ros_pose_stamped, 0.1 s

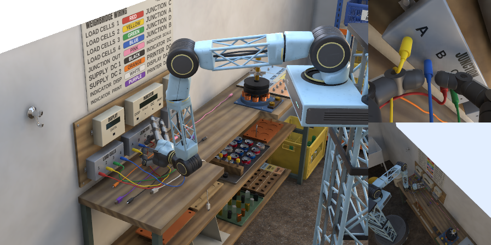R 727 -273 892, 70 -70 -11, -35 -48 81, 12, tips 0 -19 158, 30 125 157, 0 17 160, -30 125 157. Base. Camera 536 1766 2041, 1 -89 -45, -100 -1 1
pose: {position: {x: 0.7271, y: -0.2732, z: 0.8917}, orientation: {x: 0.744, y: 0.059, z: 0.431, w: 0.508}}
gripper: {position: 0.0124}
thumb: {thumb_x: 0.0000, thumb_y: -0.0188, thumb_z: 0.1577}
index: {index_x: 0.0303, index_y: 0.1249, index_z: 0.1568}
middle: {middle_x: 0.0000, middle_y: 0.0169, middle_z: 0.1604}
ring: {ring_x: -0.0303, ring_y: 0.1247, ring_z: 0.1570}
base: {forward: 0.0000, left: 0.0000, turn_left: 0.000}

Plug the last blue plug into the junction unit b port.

pose: {position: {x: 0.7274, y: -0.2736, z: 0.8915}, orientation: {x: 0.743, y: 0.059, z: 0.431, w: 0.509}}
gripper: {position: 0.0126}
thumb: {thumb_x: 0.0000, thumb_y: -0.0190, thumb_z: 0.1585}
index: {index_x: 0.0303, index_y: 0.1250, index_z: 0.1570}
middle: {middle_x: 0.0000, middle_y: 0.0167, middle_z: 0.1605}
ring: {ring_x: -0.0303, ring_y: 0.1246, ring_z: 0.1571}
